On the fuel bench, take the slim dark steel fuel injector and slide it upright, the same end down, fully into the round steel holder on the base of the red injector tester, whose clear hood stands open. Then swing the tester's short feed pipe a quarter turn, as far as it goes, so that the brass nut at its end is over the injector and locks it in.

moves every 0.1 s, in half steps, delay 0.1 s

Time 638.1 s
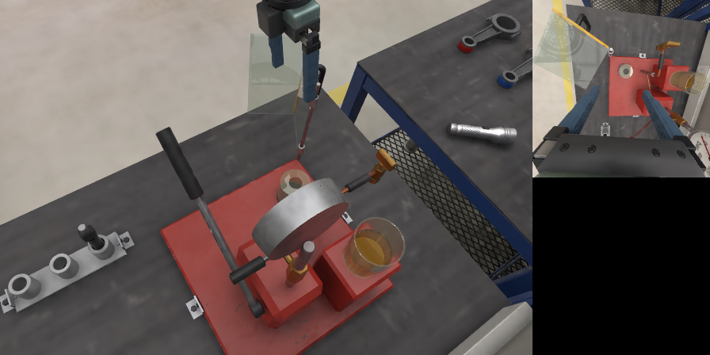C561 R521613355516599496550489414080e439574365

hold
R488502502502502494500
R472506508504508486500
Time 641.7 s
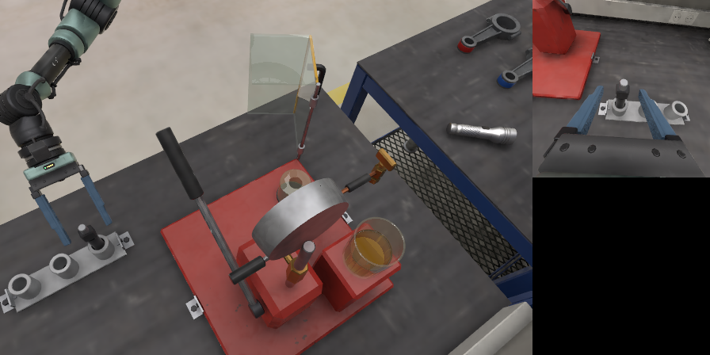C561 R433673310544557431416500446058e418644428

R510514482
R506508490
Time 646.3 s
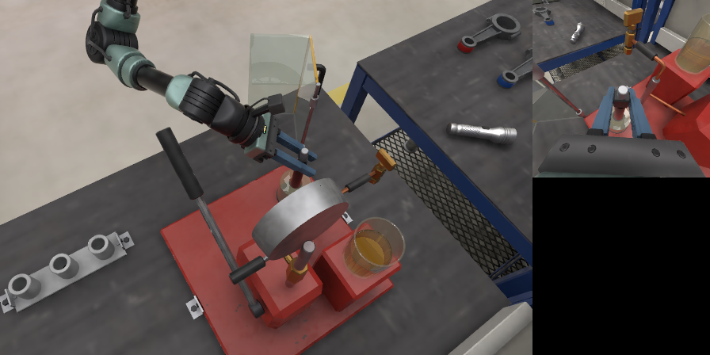C561 R536660343581557489487500401024e433644402

R500544500
R498536502
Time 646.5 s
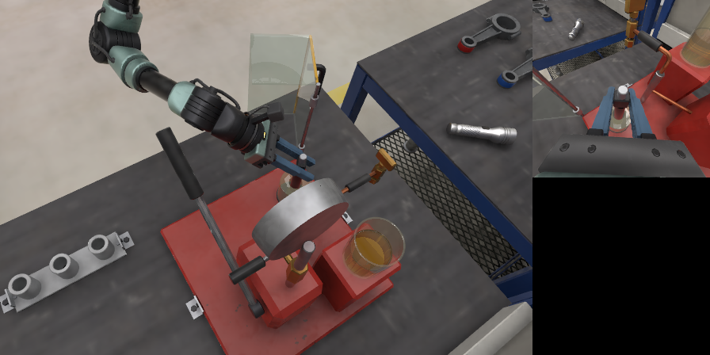C561 R536665343581557489487500401024e434645404

R498528502
R500520500e508508510
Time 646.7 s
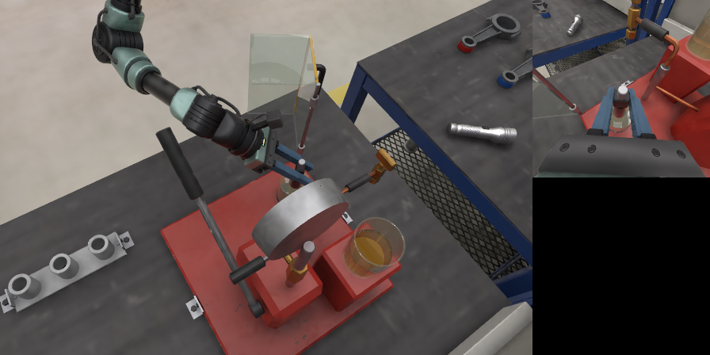C561 R536670343581557489486500401024e435646405

R500510500
hold
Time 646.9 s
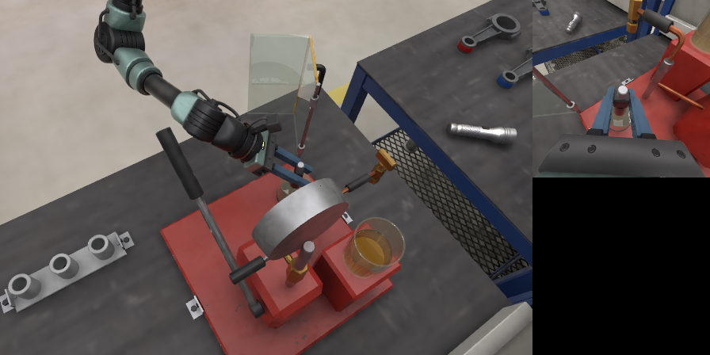C561 R536672343581557489486500401024e435647406

hold
R500506500500498500522
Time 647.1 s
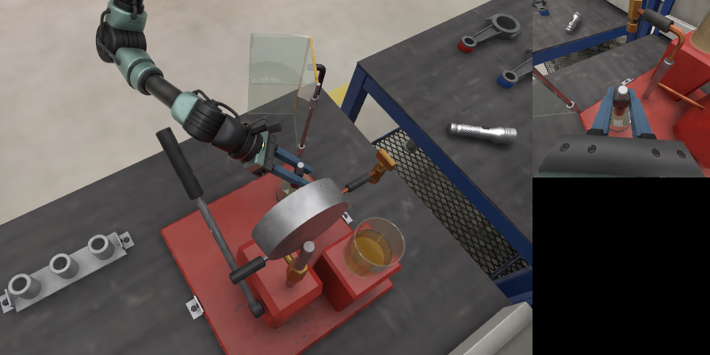C561 R536672343581557489486500401024e436647406

hold
R500506500500500502500
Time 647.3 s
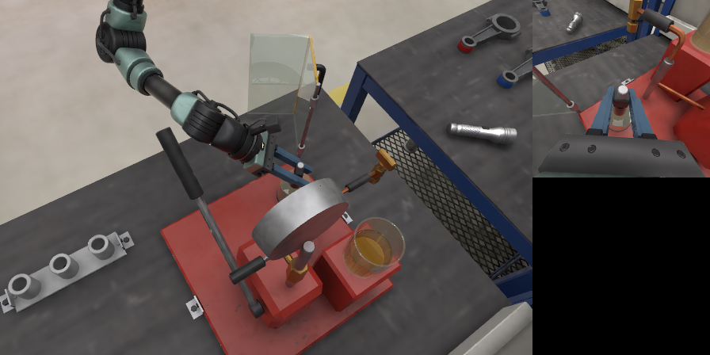C561 R536672343582557490487500401032e436647406

hold
hold
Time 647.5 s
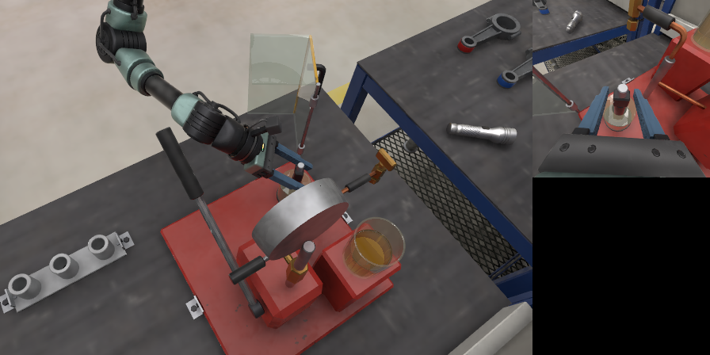C561 R536673343581557489487500401046e436647406

hold
R500488500
R500470500500502504500
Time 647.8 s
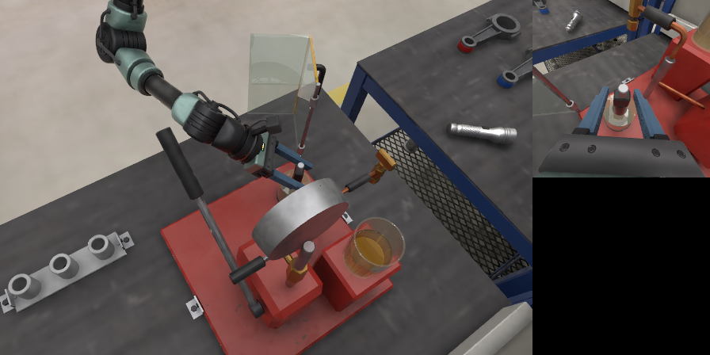C561 R536673343581557489487500401046e436647406

R502448496500506508500
R504426492502508512500
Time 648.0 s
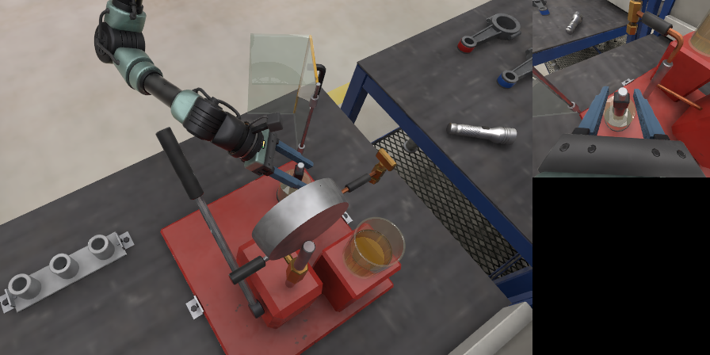C561 R536670343580558489486500401046e435646405

R512416486504510514460
R526414474504510512460
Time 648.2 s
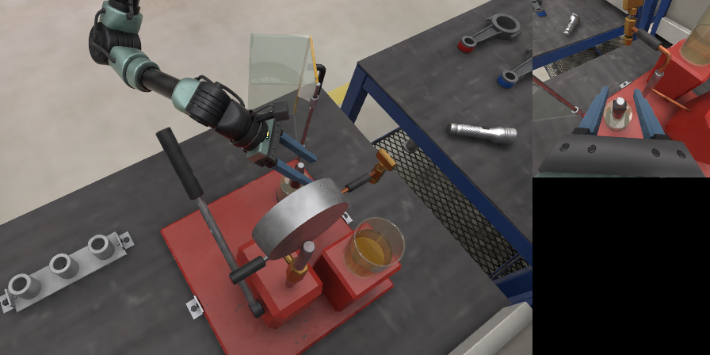C561 R537662342577562487483500401046e434643400

R542422462502508510460
R558436452500506506500
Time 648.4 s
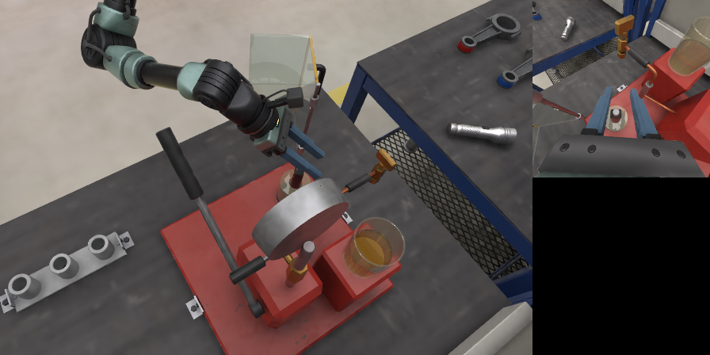C561 R539652340573566485479500402026e435637390

R566456446500504502500
R568478444
